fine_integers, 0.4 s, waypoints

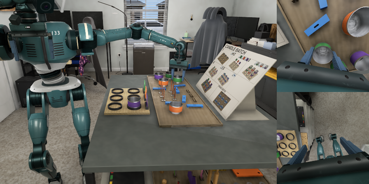R 416 1 275, 0 0 -100, 0 -100 0, 110. L 169 758 34, -1 0 -100, -71 -70 1, 57. Base. Camera 1223 153 430, -88 28 -38, 30 95 0
41642,120,27508,-31406,9,1,11000,16945,75811,3359,28907,-12148,-124,5694,0,0,0

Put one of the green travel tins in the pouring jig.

41636,107,27510,-31409,15,2,11000,16929,75811,4605,28913,-12151,-125,4660,12,-4,0
